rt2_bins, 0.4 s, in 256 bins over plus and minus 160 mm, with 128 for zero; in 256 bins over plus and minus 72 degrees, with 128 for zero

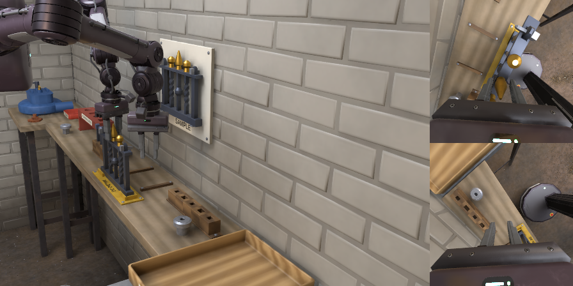R 431 -341 1040, 0 1 -100, -94 35 1, 26. L 380 -36 1011, 0 0 -100, -86 -51 0, 36. Base. Camera 159 -1477 1458, 37 88 -31, 93 -38 3

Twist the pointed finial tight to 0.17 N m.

0 128 128 128 128 128 128 195 128 128 128 128 128 208 170 128 128 128
